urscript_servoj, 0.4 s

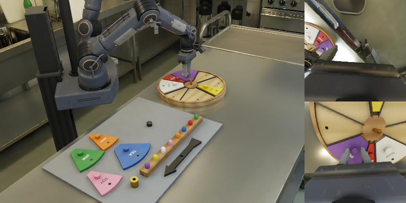R joints 0 51 17 84 -40 58 -100, 537 -118 900, 0 0 -100, -69 -73 0, 36. L joints -28 19 -5 100 -18 71 30, 413 114 1078, 0 0 -100, 0 100 0, 110. Torso joints 537. Base. Camera 147 -1597 1666, 11 85 -52, 98 -17 -6
servoj([0.0006, 0.8840, 0.2988, 1.4665, -0.6944, 1.0153, -1.7499]) # right
rq_move(173) # right
servoj([-0.4927, 0.3314, -0.0934, 1.7377, -0.3098, 1.2308, 0.5294]) # left
rq_move(0) # left
set_torso([0.537])
set_base([0.000, 0.000, 0.0000])

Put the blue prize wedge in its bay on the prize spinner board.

servoj([0.0596, 0.6876, 0.3015, 1.6103, -0.6366, 1.0325, -1.7028]) # right
rq_move(166) # right
set_base([0.000, 0.000, 0.0006])
